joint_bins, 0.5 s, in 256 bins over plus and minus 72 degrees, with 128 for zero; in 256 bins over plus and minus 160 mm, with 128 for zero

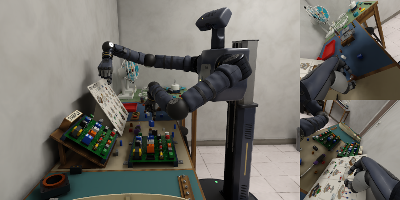R joints 95 24 -75 55 111 -82 -47, 646 -101 263, 0 0 -100, 17 98 0, 8, tips 15 31 124, 15 63 126, 7 44 74, -10 40 66, -21 39 59. L joints 61 12 -78 102 65 -63 -5, 390 -135 32, 0 0 -100, -1 100 0, 14, tips 15 -27 124, 15 -67 125, 6 -44 74, -10 -40 66, -21 -39 59. Torso joints 636. Base. Camera 594 1065 401, -15 -97 -21, -99 16 -3

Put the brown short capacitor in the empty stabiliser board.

128 128 128 128 128 128 128 20 128 128 128 128 128 128 128 128 128 128 128 128 128 128 128 127 128 127 128 127 129 128 5 128 124 128 128 131 128 128 128 128 128 128 128 128 128 128 128 128 128 128
